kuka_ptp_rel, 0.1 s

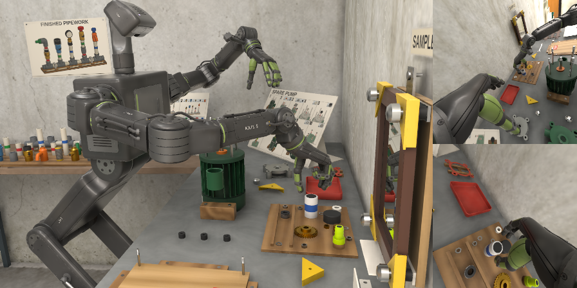R joints 82 23 -85 79 70 -55 21, 595 -18 98, 0 0 -100, 79 62 0, 51, tips 15 14 124, 24 79 125, 6 80 125, -10 40 66, -21 39 59. L joints 122 86 -87 114 119 -75 4, 372 298 338, 0 -25 -97, -82 55 -14, 96, tips 15 12 123, 21 -106 124, 4 -106 125, -13 -107 122, -28 -104 102. Torso joints 325. Base. Camera 724 -1034 487, -36 90 -25, 93 36 -5

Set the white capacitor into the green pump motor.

R: PTP_REL {A1 -0.25, A2 -0.17, A3 -0.06, A4 -0.28, A5 -0.17, A6 0.23, A7 -0.06}
